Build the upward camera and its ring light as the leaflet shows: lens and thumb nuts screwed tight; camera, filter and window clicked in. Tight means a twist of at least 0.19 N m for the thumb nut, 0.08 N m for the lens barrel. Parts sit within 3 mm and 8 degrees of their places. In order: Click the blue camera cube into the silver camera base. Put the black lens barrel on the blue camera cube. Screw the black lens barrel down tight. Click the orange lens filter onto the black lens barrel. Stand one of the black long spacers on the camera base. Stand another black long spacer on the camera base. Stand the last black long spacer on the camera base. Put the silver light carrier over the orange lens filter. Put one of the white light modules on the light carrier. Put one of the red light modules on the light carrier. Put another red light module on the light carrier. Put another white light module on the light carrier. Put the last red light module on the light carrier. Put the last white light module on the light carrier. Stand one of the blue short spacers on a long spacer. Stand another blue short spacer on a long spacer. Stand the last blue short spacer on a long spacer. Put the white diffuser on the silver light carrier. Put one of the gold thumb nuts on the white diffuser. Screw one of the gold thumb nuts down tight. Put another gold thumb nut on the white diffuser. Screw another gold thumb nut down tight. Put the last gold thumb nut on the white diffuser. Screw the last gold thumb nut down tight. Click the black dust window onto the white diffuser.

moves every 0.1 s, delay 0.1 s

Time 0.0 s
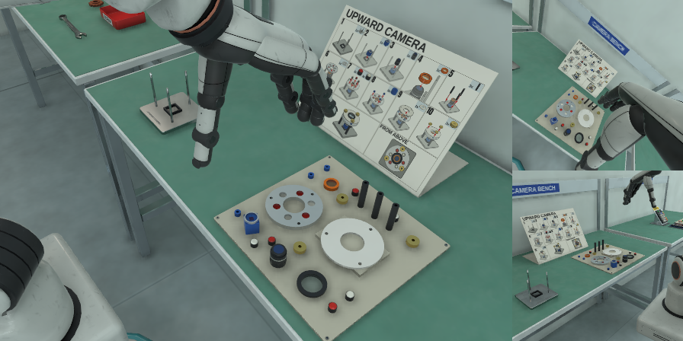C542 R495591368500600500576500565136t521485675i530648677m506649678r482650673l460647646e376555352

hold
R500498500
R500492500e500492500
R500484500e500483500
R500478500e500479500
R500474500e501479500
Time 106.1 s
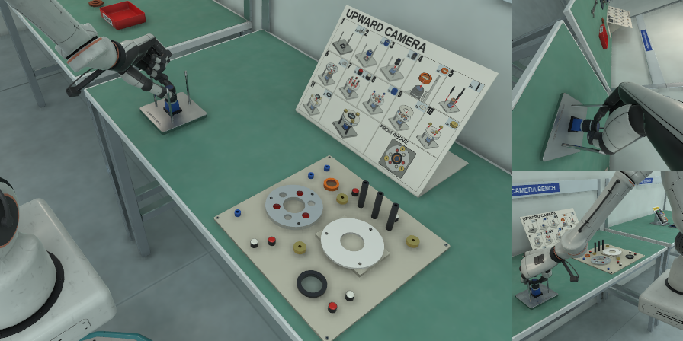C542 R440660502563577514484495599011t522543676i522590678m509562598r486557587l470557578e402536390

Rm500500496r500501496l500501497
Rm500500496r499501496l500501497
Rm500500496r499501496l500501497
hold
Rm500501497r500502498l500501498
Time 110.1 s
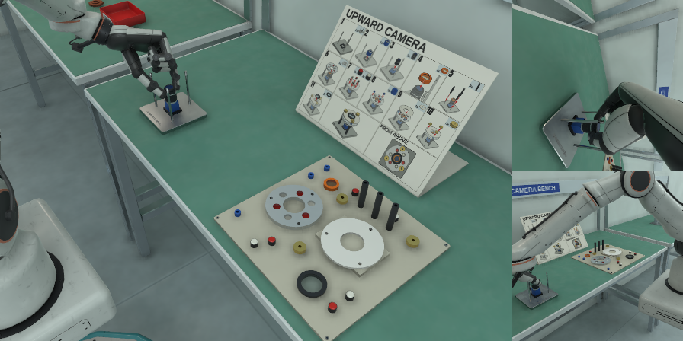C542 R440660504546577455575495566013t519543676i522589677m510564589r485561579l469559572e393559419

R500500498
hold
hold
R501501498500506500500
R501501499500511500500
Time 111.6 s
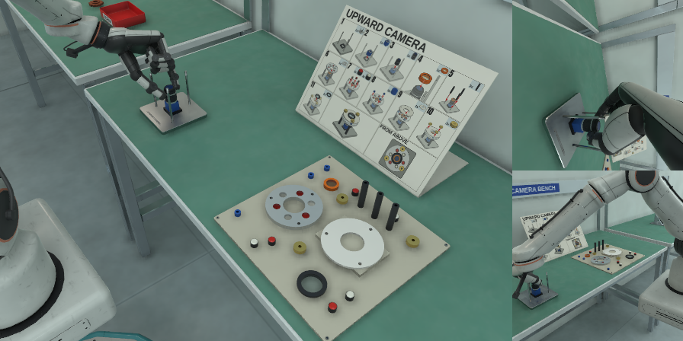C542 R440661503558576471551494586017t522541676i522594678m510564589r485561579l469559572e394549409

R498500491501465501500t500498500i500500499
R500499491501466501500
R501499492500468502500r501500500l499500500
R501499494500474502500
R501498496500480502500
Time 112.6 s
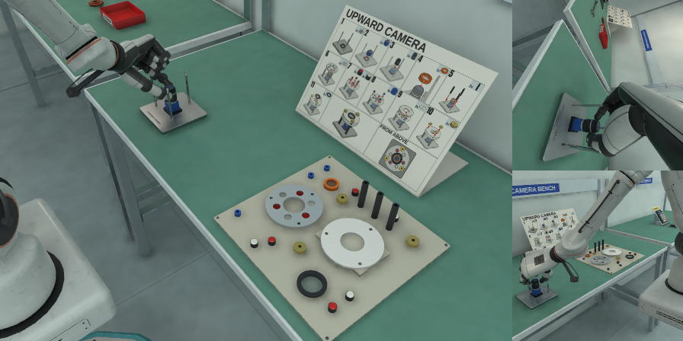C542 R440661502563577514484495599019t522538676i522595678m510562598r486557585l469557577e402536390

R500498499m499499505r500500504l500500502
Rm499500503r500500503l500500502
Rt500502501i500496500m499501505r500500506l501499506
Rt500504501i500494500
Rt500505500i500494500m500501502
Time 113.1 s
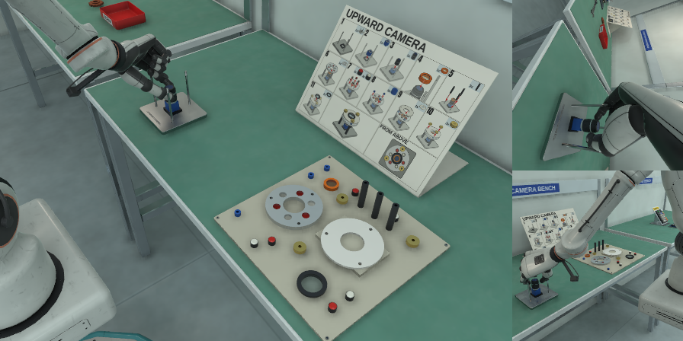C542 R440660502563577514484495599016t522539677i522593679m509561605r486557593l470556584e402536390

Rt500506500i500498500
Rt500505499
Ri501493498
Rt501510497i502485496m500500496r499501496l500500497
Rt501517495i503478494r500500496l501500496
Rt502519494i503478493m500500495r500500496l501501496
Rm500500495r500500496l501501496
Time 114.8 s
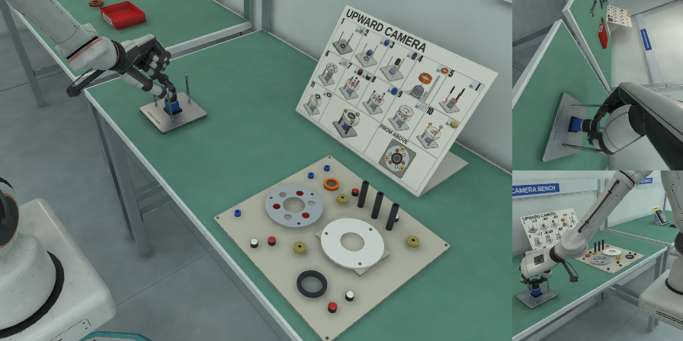C542 R440661502563577513486494599012t521543676i522590678m509563589r486560579l469559572e401536391

R499501501500516499500
R500501502499517499500
R500500500499511500500t506521494i503482495m500501500r499501500
hold
R501500498500502500500
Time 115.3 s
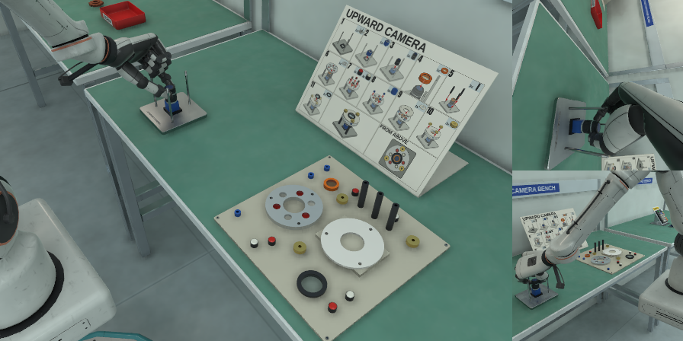C542 R440661503564577499509494599013t518542676i523588677m509564589r486561579l469559572e398539396

hold
Rt508522494i501483495
Rt506516496i501487497
Rt502506499i500495499
Rt500499500i501500500
Rt500499500i501501500
R500500498t500498500i500501500
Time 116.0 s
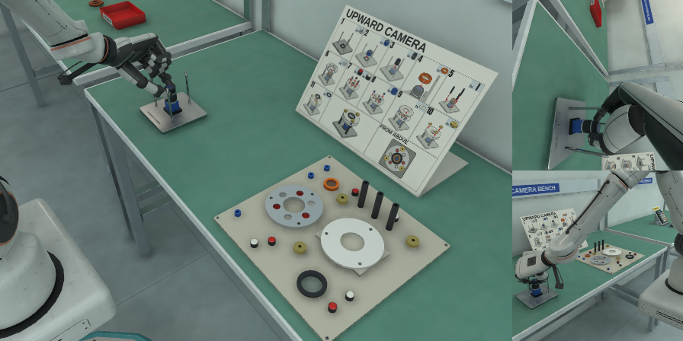C542 R440661503564577498510494599015t518540677i523590678m509564589r485561579l469559572e398539396

Rt500498500i500501500
Rt500496500i500502500
Ri500502499
Ri500502499
Rt501499500i500501500m500499502r501499501l500499501
Rt502500500i499501501m500499507r501498506l500498505
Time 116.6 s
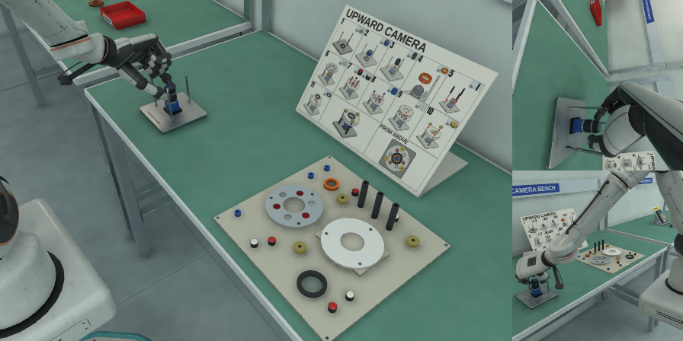C542 R440661502564577498510495599021t518536677i523594677m509564589r485561579l469559572e398539397

Rt503501500m500499508r501498505
Ri499501500m500500509r500498509l501498508
Rm499502505l501500505
Rm499500503r499499506l500501504
Rt501500500i500501500m500500503l500500502
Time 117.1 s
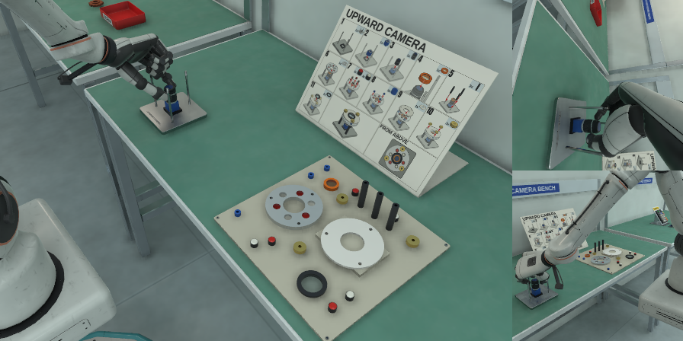C542 R440661503564577498510495599022t521537677i522596678m509564600r486557590l469557581e398539397

Rr500500503
Ri499500500m500500503l501499501
Rl501499501
R500498499m500499502l501499501
R500491499l501499501
R500482499
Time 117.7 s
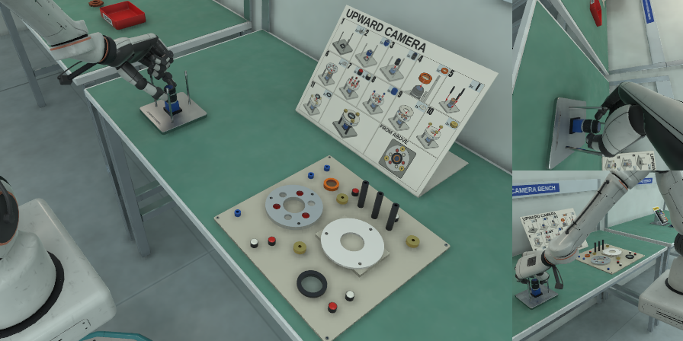C542 R440660503564577498510495599021t521537677i521597678m509562605r486557594l470555584e398539396

R500470499
R500464498
R500468498
R501477499
R501488500
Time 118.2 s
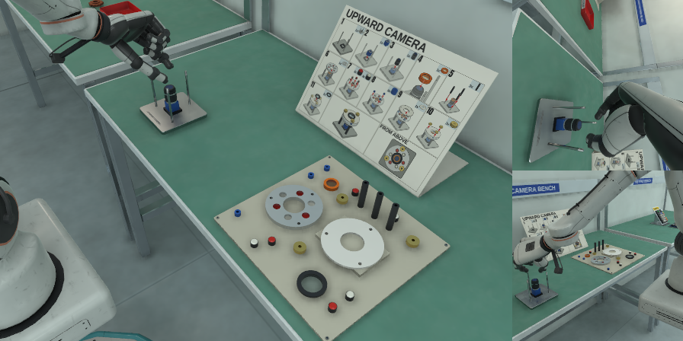C542 R440645502564577498510494599021t521537677i521597678m509562605r486557594l470555584e398534387

hold
R500499499
hold
Ri500501500
Rt500494501i500508501
Rt500479503i499524503
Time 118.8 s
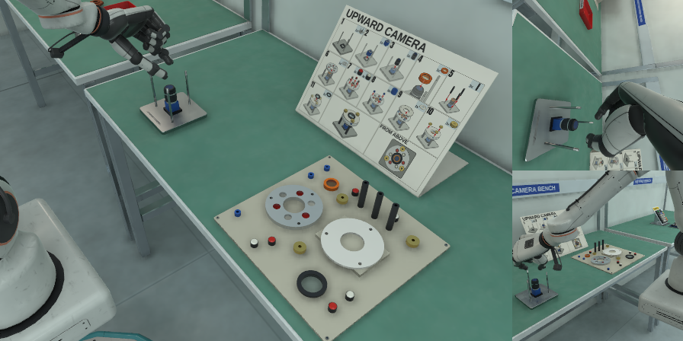C542 R440644503564577498510495599024t521535677i521599679m509562605r486557594l470555584e398534387

Rt500465502i499537501
Rt500458497i500535497
Rt500470495i501525495
hold
Rt500495499
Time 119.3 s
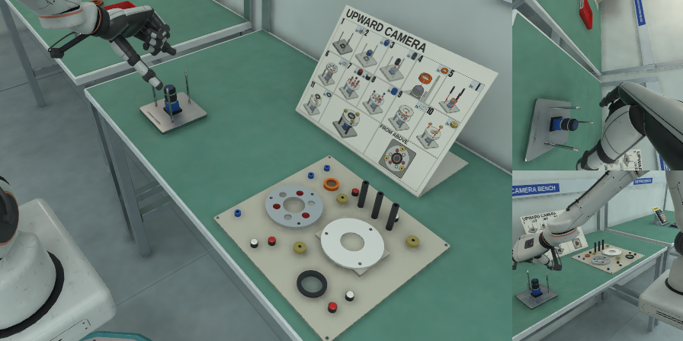C542 R440644503564577498510495599097t521486675i521648676m509562605r486557594l470555584e398534387

hold
hold
R503490497t500508502i500497501
R507483494499500500500t500511501i500492502
R516487489495503503500t500512501i500489502
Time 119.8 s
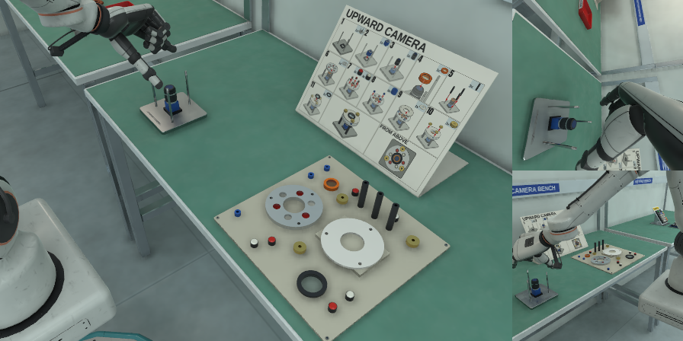C542 R441640502564577497510495599089t521492677i521644677m509562605r486557594l470555584e398533384

R525497485489506506500t500511500i500489501
R536504480485509507500t500511500i500489500
R542508476483510508500t500511500i500490500
R546511473483510510500t500511500i500490500
R546510472484508511500t500510500i500490500
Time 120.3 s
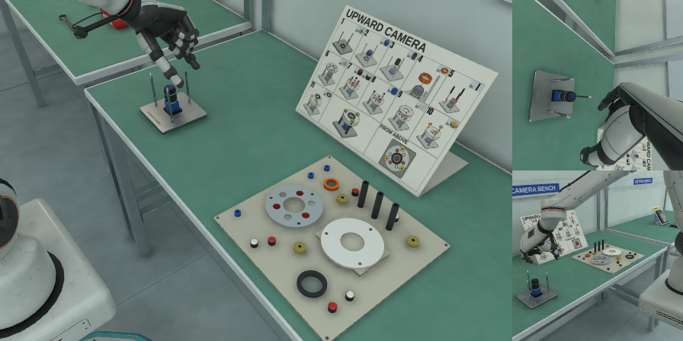C542 R460643489550580467524524594062t521510677i521625679m509562605r486557594l470555584e405535389

R547509470489506512500t500509500i500490500
R548509468494504514500t500508496i500490497
R548509467496503516500t500508491i500489490
R548509468497503516500t501510483i501488481
R547509468500503515500t500506488i502490482
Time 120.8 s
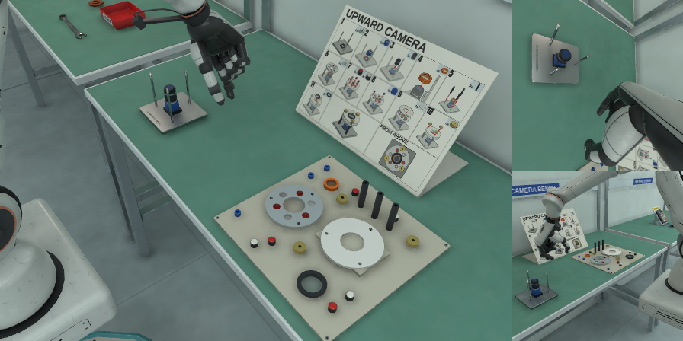C542 R484649471524585452521544588035t522527666i522605666m509562605r486557594l470555584e420539390

R548510466503502513500t501504491i501497491
R548509465507501511500t501505493i499502502
R547509464510501509500t501504496i500499499
R545509464511501508500t502502498
R545510464512502508500t501501499
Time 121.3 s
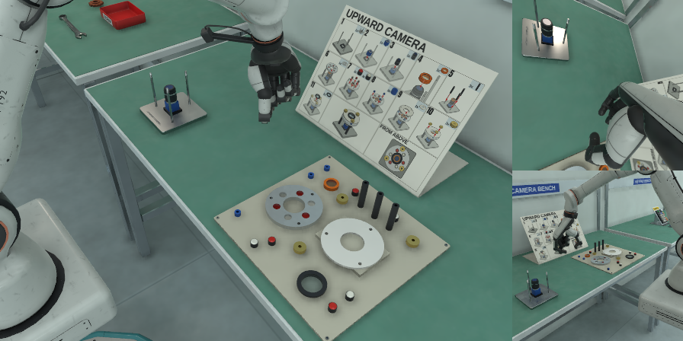C542 R509655454503593464514535593026t524533655i523600657m509562605r486557594l470555584e436542384

R545509465514503503500t500500499
R545510464515504497500
R543510463516505494500
R540511464516505493500
R535512468515505493500
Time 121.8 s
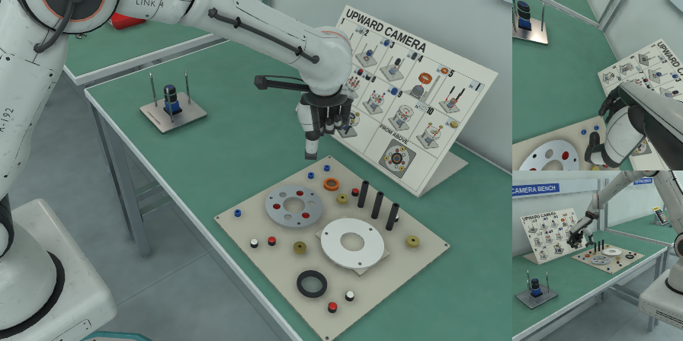C542 R533661436505600492521507598026t524533654i524599656m509562605r486557594l470555584e447544372

R528515475512504494500
R517522484507502496500
R506526494
R500526499
R498520500
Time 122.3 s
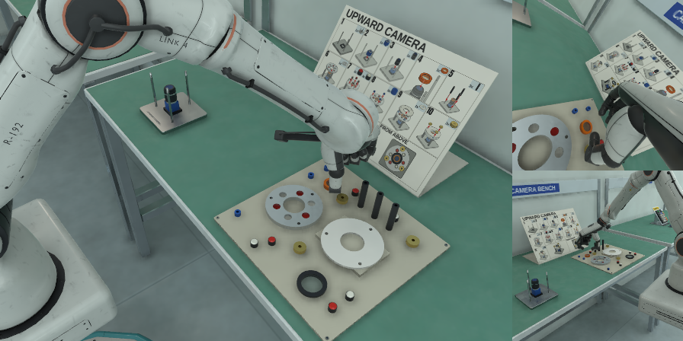C542 R543673429510599503525495597026t524533654i524599656m509562605r486557594l470555584e455550369

R498510500
hold
hold
hold
hold
hold
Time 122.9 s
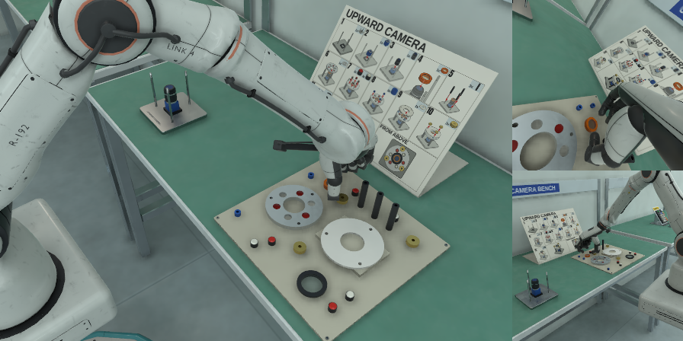C542 R542676430510599503524495597026t524533654i524599656m509562605r486557594l470555584e456550369

R498499500
R498499501
hold
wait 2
R498503499
R496506498500500501500
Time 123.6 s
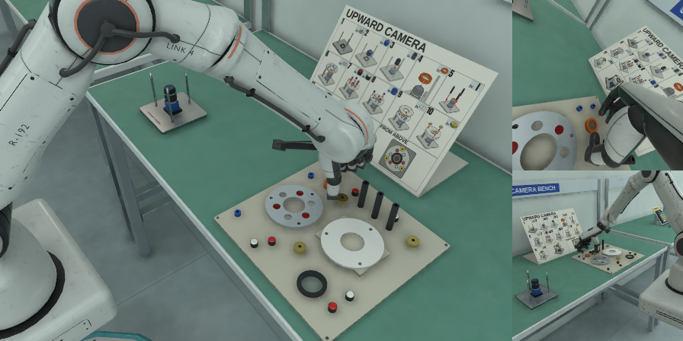C542 R542676430510599503524495597026t524533654i524599656m509562605r486557594l470555584e456551369

R497507498
R499504499
R499502500
hold
hold
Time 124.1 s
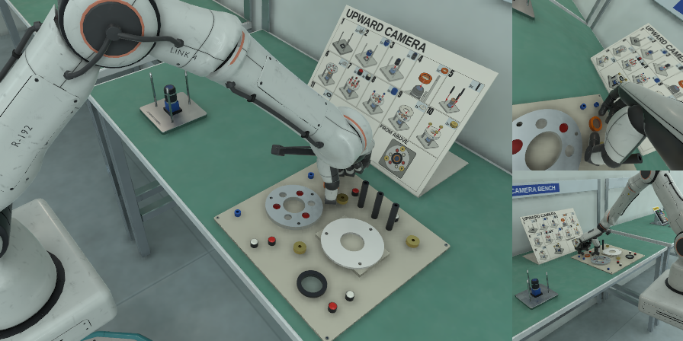C542 R541679430509600503524495597026t524533654i524599656m509562605r486557594l470555584e457551370

hold
Rt501506500i501496500
hold
Ri500496500
Rt500502500i500496500
Rt500502500i500496500
Rt500502500i501496500
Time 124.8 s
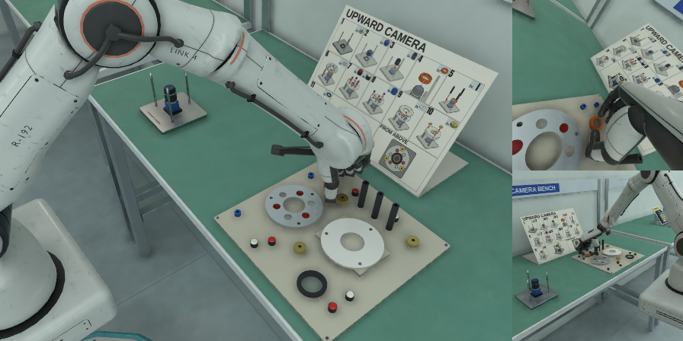C542 R541679430509600503525495597016t524540655i524593656m509562605r486557594l470555584e457551370

Rt500502500i500496500
Rt500503500i500496500
Rt500498500i500500501
Rt500501499i500498499m500500499r500500498l500501499
Rm500500495r500500496l500501497
Rt500503499i500496499r500500496l501500496
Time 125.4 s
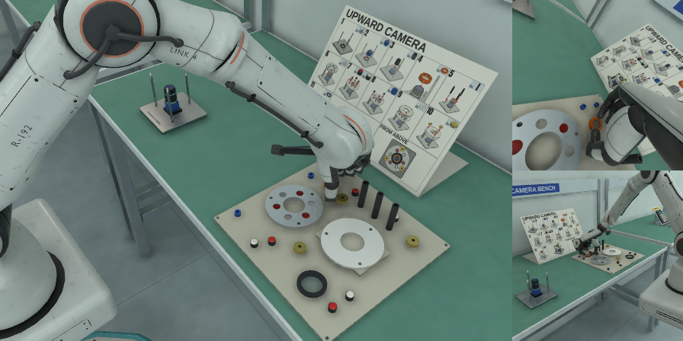C542 R541679430509600503525495597013t524541654i525590656m509562604r486557593l470556584e457551370

Rm500500495r500500496l501501496
Rm500500496r500500496l501501497
Rm500500496r500500496l500501497
Rm500501496r499501497l500501497
hold
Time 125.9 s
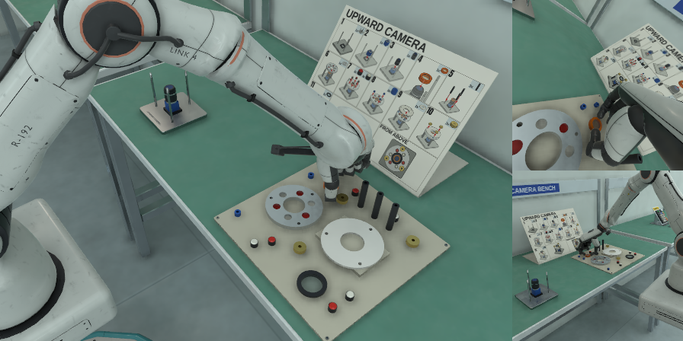C542 R541679430509600503525495597013t524541654i525590657m509562596r486557586l470557578e457551370

R499497499r500502498
R499491499
R497484502500501501500
R492479507498501504500
R483481514496501508500
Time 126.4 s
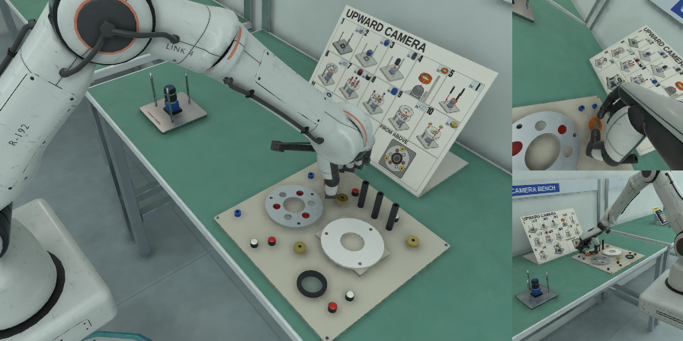C542 R540674430508600503526495597014t524541654i525590657m509563594r486559584l470558576e454549369

R474486522493502513500
R467490528491504517500
R463491531490504520500
R460490533488505519500
R458490534486508515500
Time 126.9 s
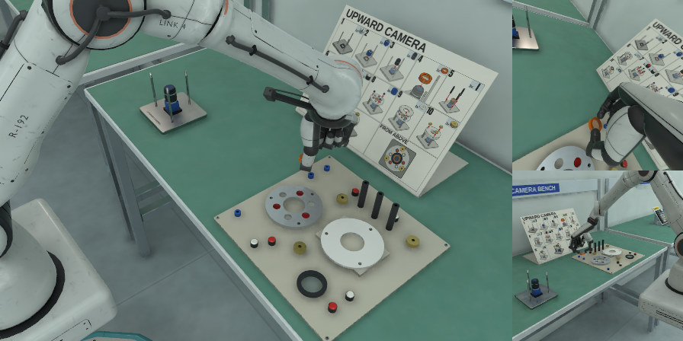C542 R523668443479597488529518594014t524541654i525590657m509563594r486559584l470558576e451550379

R456490535485510511500
R456490535483512506500
R457490535481512504500
R456490535481512503500
R457491533484514499500
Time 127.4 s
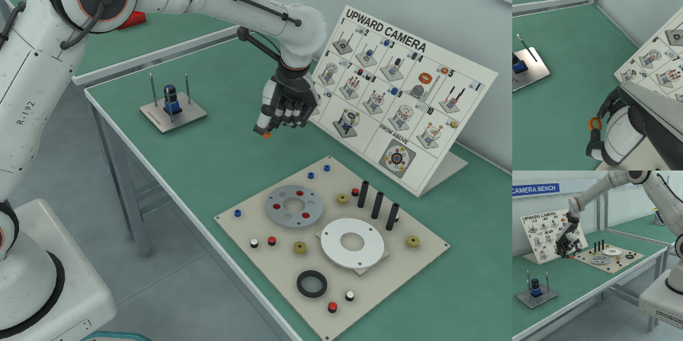C542 R498662461459585466543550575014t524541654i525590657m509563594r486559584l470558576e443552393

R455490532487516492500
R453488532490517486500
R453488531491517484500
R453488531493517483500
R453488531497517482500
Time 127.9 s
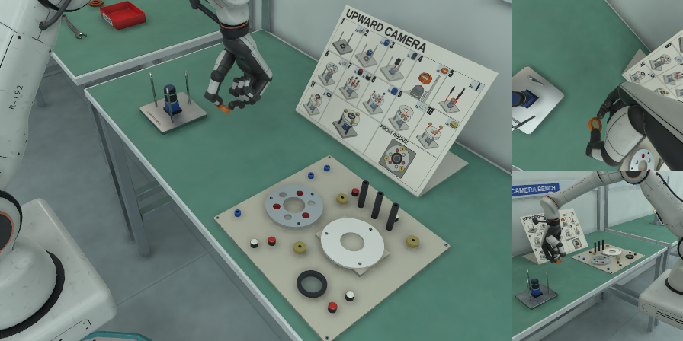C542 R474657479464585461573552544014t524541654i525590657m509563594r486559584l470558576e425549402

R452487529503517481500
R455488526508516480500
R456489523511515479500
R459491522512513480500
R461494521512512482500
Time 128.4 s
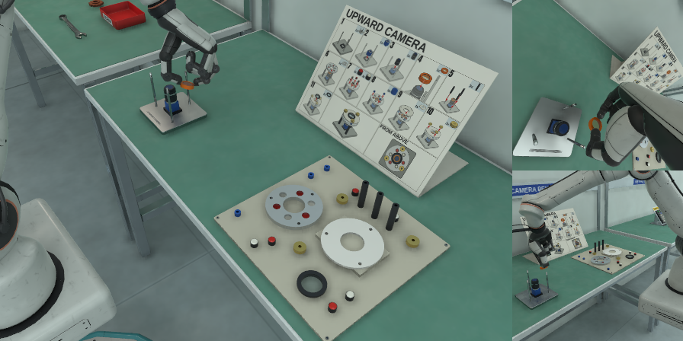C542 R451651495489597480597515520014t524541654i525590657m509563594r486559584l470558576e406544403

R471502515508510486500
R481511509505507491500
R491517503
R498517499
hold
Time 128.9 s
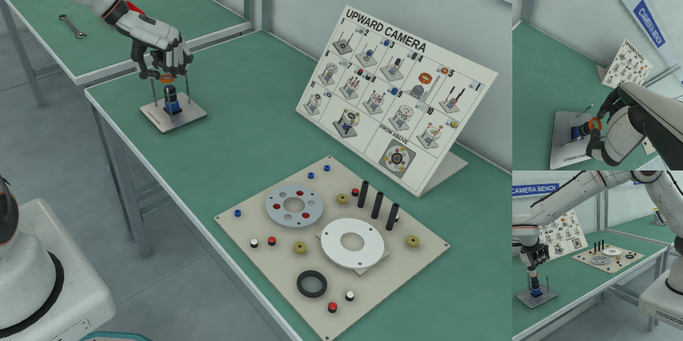C542 R441655502506599492600495507014t524541654i525590657m509563594r486559584l470558576e400548408

R500502499
hold
R500499498
R501499498501500500500
R502500497504500499500
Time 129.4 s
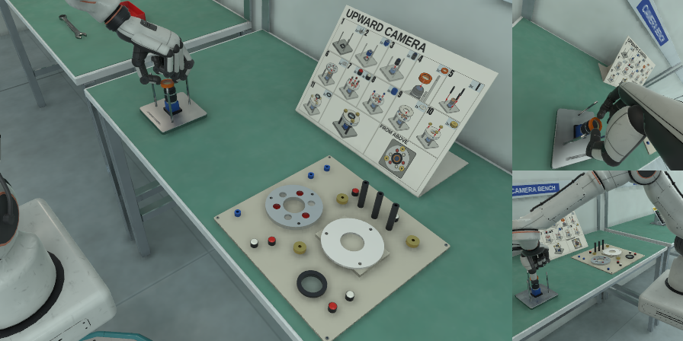C542 R441657502506600492600495508014t524541654i525590657m509563594r486559584l470558576e400548408

R503501497505500499500
R502501497
R501502498501500500500
R500503499
R500503499
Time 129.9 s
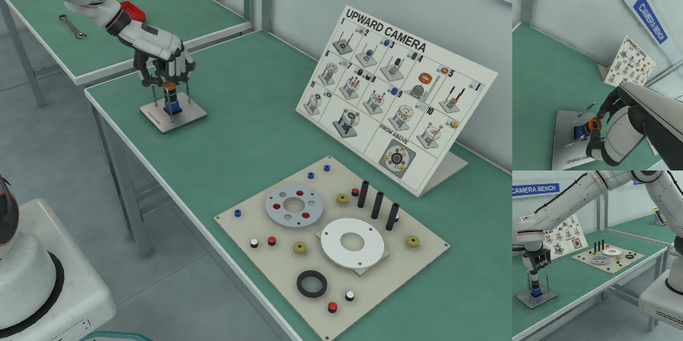C542 R442659502506600497600494507014t524541654i525590657m509563594r486559584l470558576e400546407

R499503499
R499504499
R500505499
R500504499
hold
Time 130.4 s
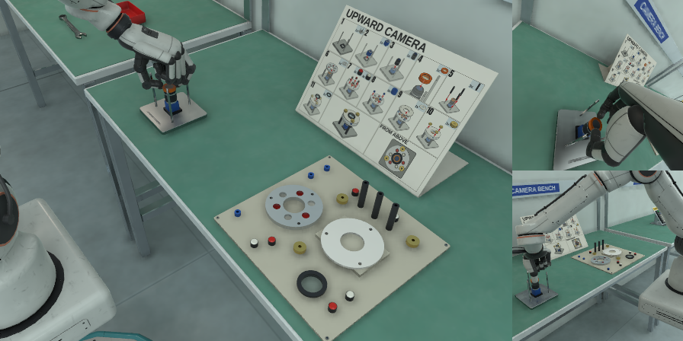C542 R442660502506600497600494507014t524541654i525590657m509563594r486559584l470558576e400547407

hold
hold
R500501498
R500499498
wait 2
R500499499t500502500i500498499
Rt500500499i500499500
Rt500499500i500501500
R500498499t500498500i500502500
R500492498t500497500i500503500
R500485498t499494500i499507500m500499503r500499503l500499502
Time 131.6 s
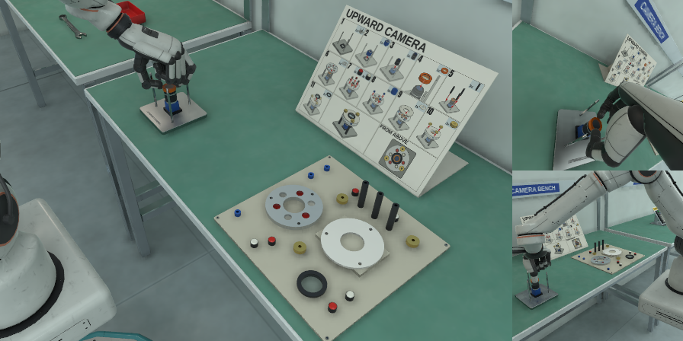C542 R442659502506600497600494507017t524539654i525592657m509563594r486559584l470558576e400547407

R500481499t500497501m500499507r500498504l501498504
R500483499m500500508r500497505l501498504
R500489499m500500506r500498504l501498504
Rm500500504r500500503l500500503
Rr499501502l500500502
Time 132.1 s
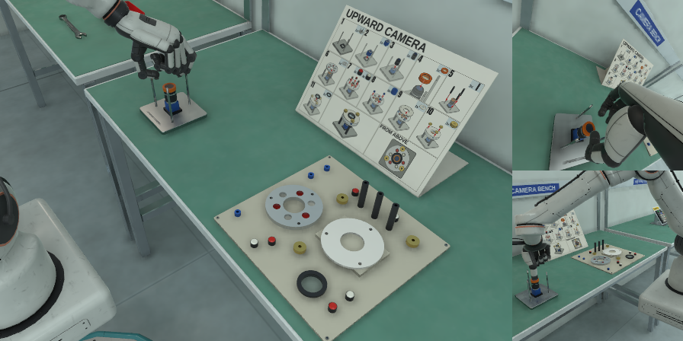C542 R442652502506600497600494507022t524536655i524597657m509562604r487556591l470555582e400545404

Rr499501502l500500502
Rr500501502l500500502
hold
R500499498
R501499497
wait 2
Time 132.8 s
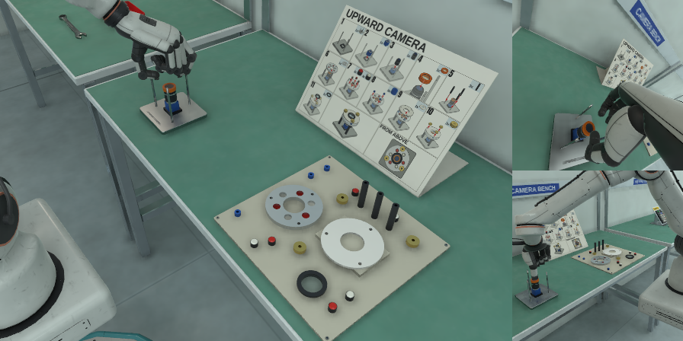C542 R442653501506600497600494507022t524536655i524598657m509562605r486557593l470555585e400544404

hold
R502490498t501505500i501494500
R505483495
R514485488501501500500i501494500
R523492480501502500500t500502500
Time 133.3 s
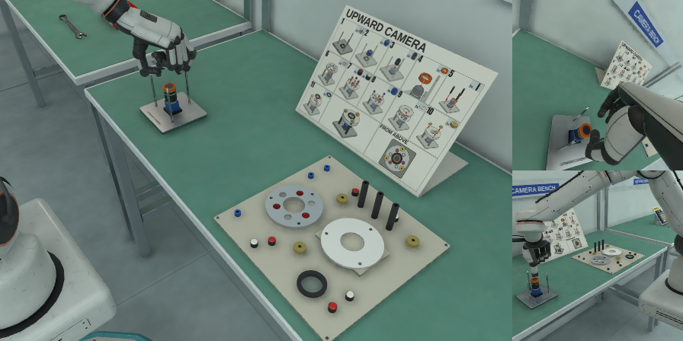C542 R444648500506600497600494507015t525540655i525592657m509562605r486557593l470555585e401542401

R532498474
R538500470500502500500t500502500
R540502468501503500500t499500499i500498499l501500499
R541502467501503500500t499501498i500496498m500500496r499500496l501501497
R541502466501503500500t500500499i500499500m500500501r499500500l501500500
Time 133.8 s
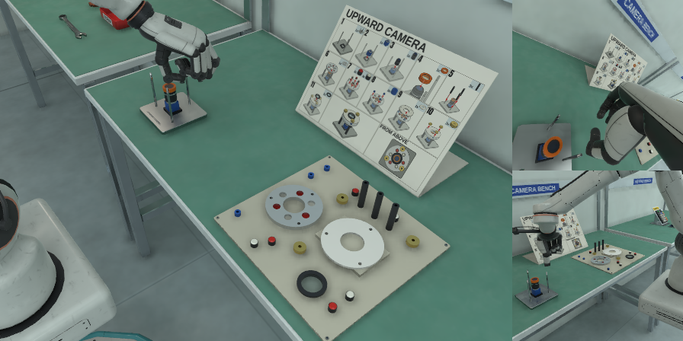C542 R463649485505600498600495503012t524542655i525589656m509562605r486557593l470555584e407537391

R540501467501503500500t500501501i500501501r500500502l500500501
R540502467500503499500t500501501
R541502466500503499500l500500501
R542502466501503499500
R542502466501503499500
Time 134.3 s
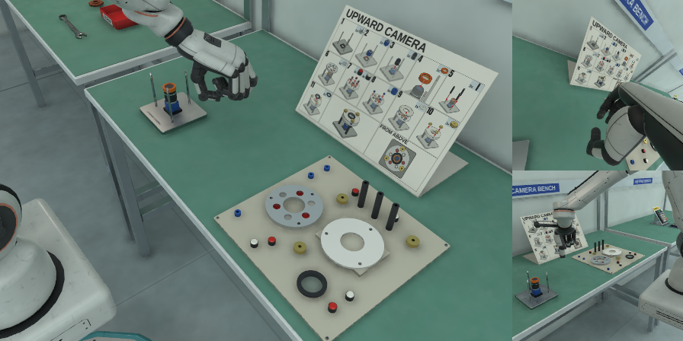C542 R486650467505600499600495498011t524543655i525589657m509562606r486557594l470555585e413534383

R541502466
R541501467501502499500
R541502467501503499500
R542502466501503499500
R541502467501503499500
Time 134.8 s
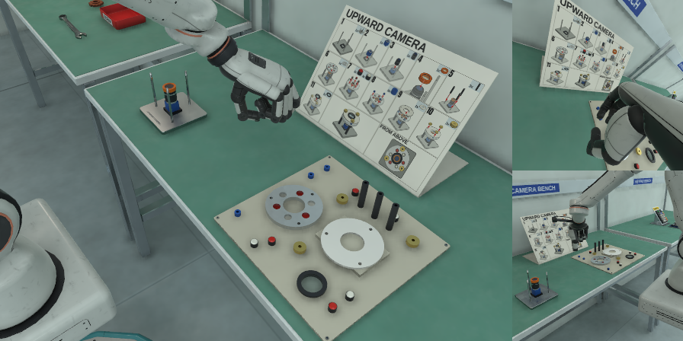C542 R508652449504600501600496494010t524544655i525589657m509562606r486557594l470555585e420533378

R541502467500503499500
R541502467500503499500
R541502467501503499500
R541502466501503499500
R542501466501503499500
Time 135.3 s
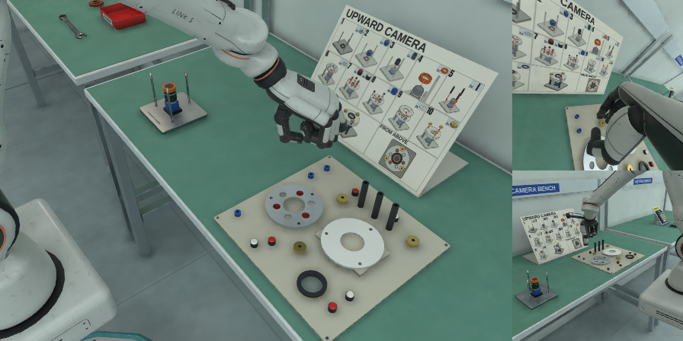C542 R531654431503600502599497489010t524544655i525589657m509562606r486557594l470555585e429535374

R540502468500503499500
R539502469500503499500
R533504473
R527506478501502498500
R516511487
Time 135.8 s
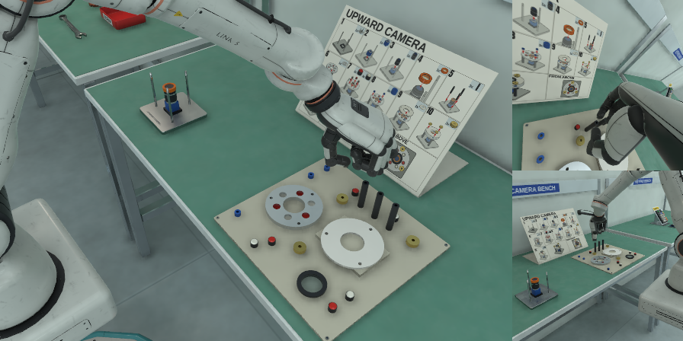C542 R551656415503600503599498485010t524544655i525589657m509562606r486557594l470555585e440540372

R507514494
R502510499
hold
hold
R499499500500500500500
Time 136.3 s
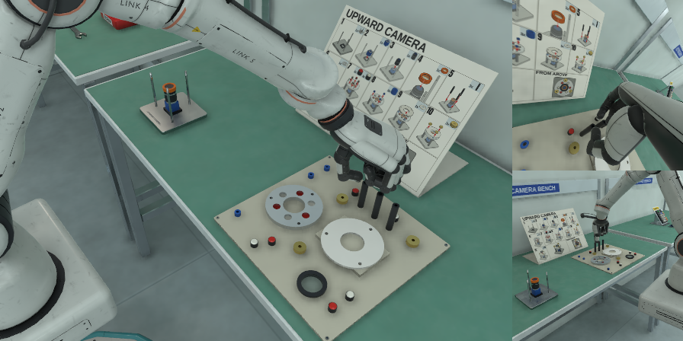C542 R555661413504600503599496484010t524544655i525589657m509562606r486557594l470555585e442541373

R499499500
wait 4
R499499500
hold
hold
hold
R497507501
